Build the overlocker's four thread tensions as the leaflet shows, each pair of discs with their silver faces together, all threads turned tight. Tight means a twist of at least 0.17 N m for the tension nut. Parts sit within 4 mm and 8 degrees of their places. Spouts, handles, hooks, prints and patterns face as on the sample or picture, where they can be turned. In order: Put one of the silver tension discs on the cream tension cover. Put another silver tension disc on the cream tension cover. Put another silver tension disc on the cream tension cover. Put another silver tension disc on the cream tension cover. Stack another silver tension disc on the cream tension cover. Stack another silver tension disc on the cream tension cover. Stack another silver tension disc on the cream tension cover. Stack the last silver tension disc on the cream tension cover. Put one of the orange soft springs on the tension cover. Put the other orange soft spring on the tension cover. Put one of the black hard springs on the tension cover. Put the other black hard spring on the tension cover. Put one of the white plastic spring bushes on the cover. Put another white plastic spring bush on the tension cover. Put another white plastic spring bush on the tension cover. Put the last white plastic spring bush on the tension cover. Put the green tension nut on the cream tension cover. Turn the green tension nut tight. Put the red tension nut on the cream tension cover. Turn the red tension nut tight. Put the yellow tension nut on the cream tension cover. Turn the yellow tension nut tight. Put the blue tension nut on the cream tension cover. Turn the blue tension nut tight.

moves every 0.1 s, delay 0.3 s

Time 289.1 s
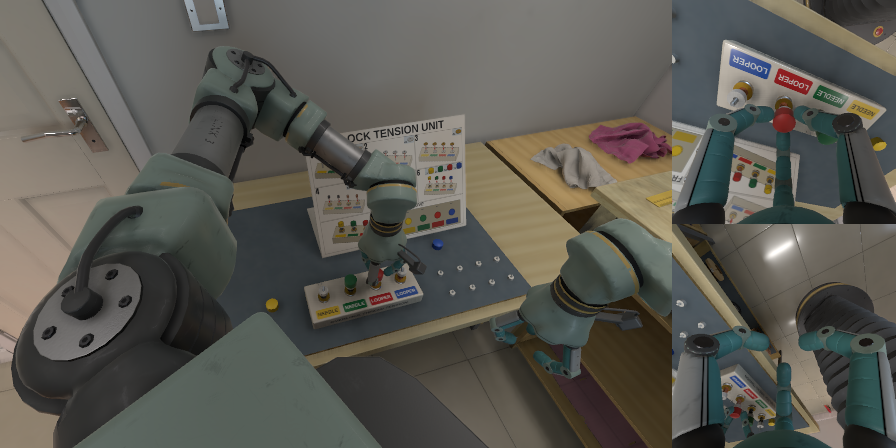C547 R582631302500600500436500423036t500474632i523513633m477513633e616555243 L524642346500600500462500408029t500523645i519488645m481488645e465549361 E547546

Lt500502501m498500501
Li502500501m498500501
Li502500501
Lm499500500
L500498499500498500500
L500498499500486500500
L500498499500471500500
L499499499500454500500
L499499499500442500500
L499499499501436500500e496511500
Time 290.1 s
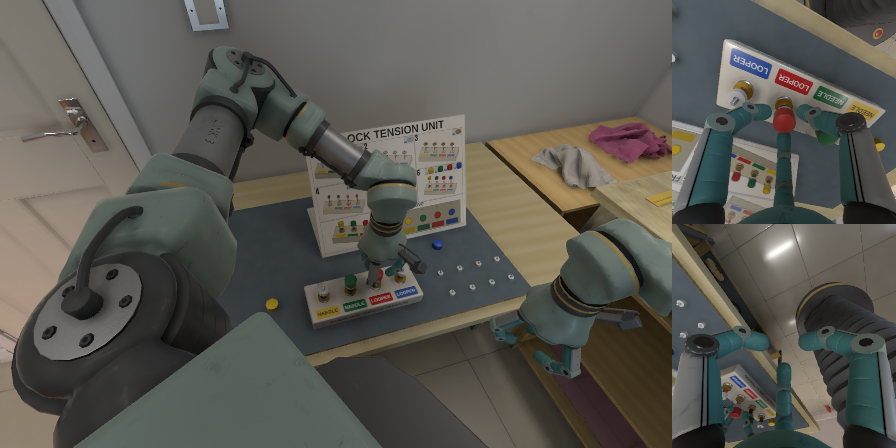C547 R582631302500600500436500423036t500474632i523513633m477513633e616555243 L524642346500600500470500405034t500525646i522488646m479488646e464550361 E547546

L500498498501433500500
L500498498501433500500
L500498498500432500500
L500498499500432500500
L500499499500432500500
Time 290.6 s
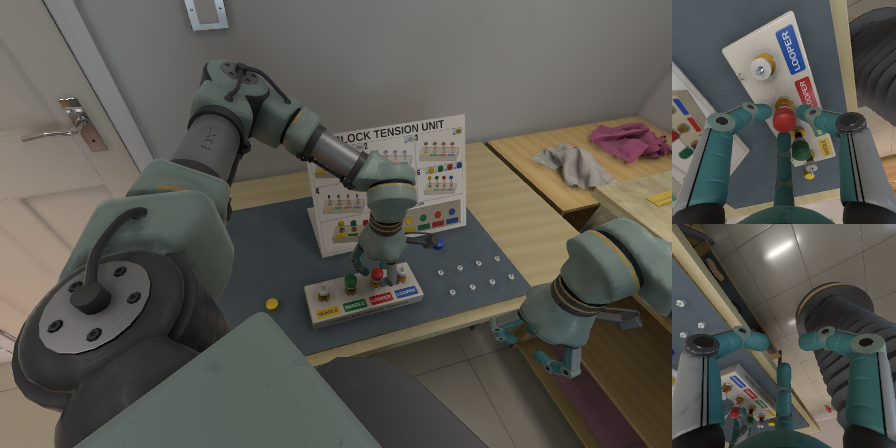C547 R582631302500600500436500423036t500474632i523513633m477513633e616555243 L524642346500600500547500412034t500525646i522488646m479488646e462553361 E547546

L500499499500432500500e499511499
L500499498500432500500
L500498498500432500500
L499498498500432500500
L499498499501433500500
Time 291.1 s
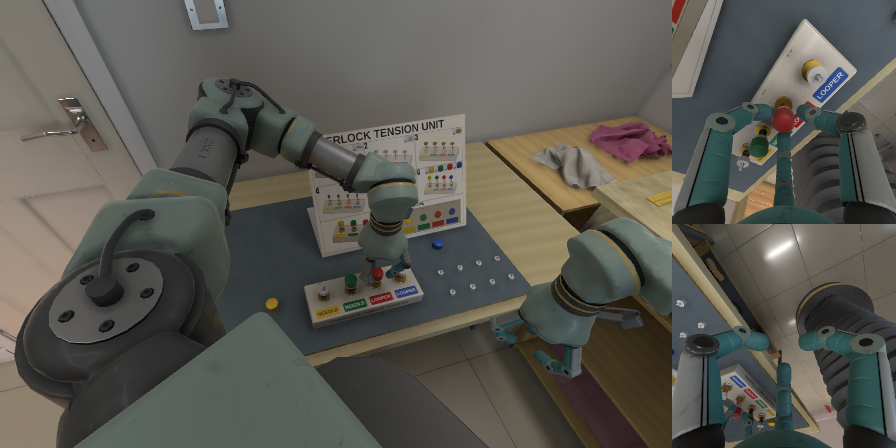C547 R582631302500600500436500423036t500474632i523513633m477513633e616555243 L524642346500600500600500496034t500525646i522488646m479488646e459559360 E547546

L499499499500433500500
L500499499500432500500
L500499499500432500500
L501498499500432501500e502512498
L500498498500432501500
